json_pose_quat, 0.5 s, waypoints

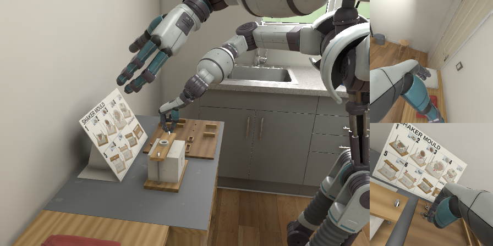R 691 -190 121, 3 0 -100, 99 -14 3, 0, tips 20 50 152, 26 66 154, 9 55 80. L 600 498 608, 78 -4 -62, 18 -94 30, 119, tips 21 14 152, 30 -130 154, 6 -130 154. Base. Camera 345 1180 787, 18 -90 -41, -98 -20 1
{"right": {"position": [0.691, -0.190, 0.121], "rotation": [0.009, 0.756, 0.654, 0.010], "gripper": 0.000, "thumb": [0.020, 0.050, 0.152], "index": [0.026, 0.066, 0.154], "middle": [0.009, 0.055, 0.080]}, "left": {"position": [0.600, 0.498, 0.608], "rotation": [0.095, 0.888, 0.149, 0.423], "gripper": 0.119, "thumb": [0.021, 0.014, 0.152], "index": [0.030, -0.130, 0.154], "middle": [0.006, -0.130, 0.154]}, "base": [0.000, 0.000, 0.000]}

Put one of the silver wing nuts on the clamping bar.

{"right": {"position": [0.669, -0.114, 0.212], "rotation": [0.039, 0.761, 0.647, 0.031], "thumb": [0.028, 0.085, 0.135], "index": [0.032, 0.031, 0.135]}, "left": {"position": [0.600, 0.499, 0.606], "rotation": [0.095, 0.889, 0.150, 0.422], "thumb": [0.021, 0.013, 0.152]}}
